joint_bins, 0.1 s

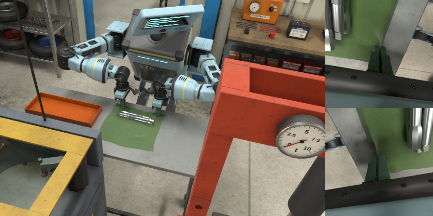R joints 123 34 -97 131 86 -85 7, 363 -107 13, 1 0 -100, 100 -1 1, 2. L joints 124 32 -97 131 87 -84 8, 359 98 13, 0 0 -100, -100 0 0, 2. Torso joints 336. Base. Camera 1513 352 1072, -74 -15 -65, -26 96 8

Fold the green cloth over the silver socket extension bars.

129 129 129 128 129 128 127 1 129 128 129 127 129 128 127 0 128 128 128 128
